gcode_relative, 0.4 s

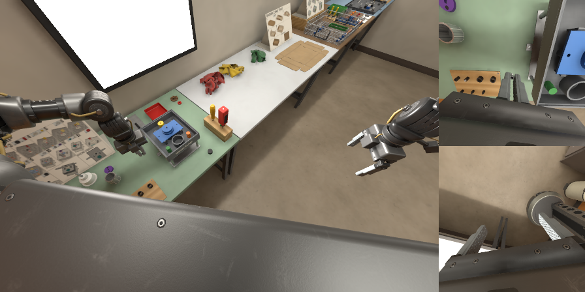R 420 -440 1127, 0 0 -100, -100 6 0, 110. L 393 425 981, 0 0 -100, 67 -74 0, 8. Base. Camera 118 10 1595, 51 8 -86, 15 -99 0

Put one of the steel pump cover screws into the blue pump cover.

T2 G91 G1 X81.6 Y-22.4 Z31.3 A0.0 B0.0 C0.0 S0.0
